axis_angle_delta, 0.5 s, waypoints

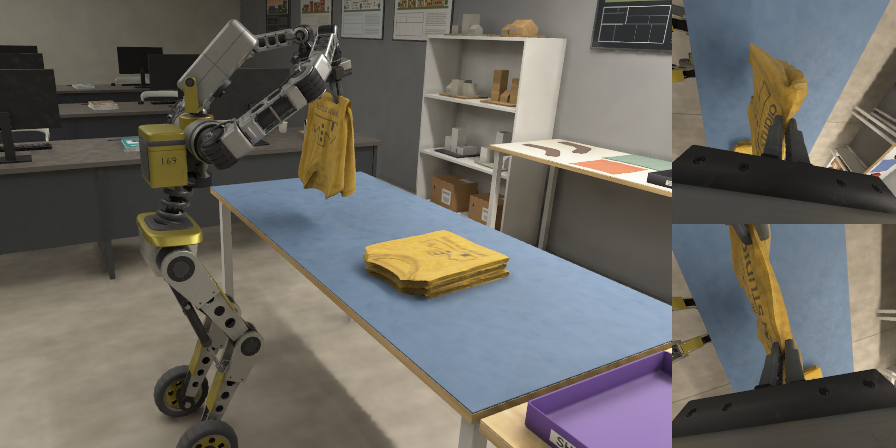R 496 -67 439, 26 12 -96, 97 0 26, 6. L 495 67 439, 26 -12 -96, 97 0 26, 6. Base. Camera -398 -1729 646, 45 83 -32, 88 -47 3

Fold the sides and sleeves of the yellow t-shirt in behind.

right position: 6.3 0.1 -1.5; rotation: -0.02 -1.00 0.00 6.3; gripper: 0.4
left position: 6.3 0.1 -1.4; rotation: -0.02 -1.00 -0.03 6.6; gripper: 0.4
base: 0.0 0.0 0.0
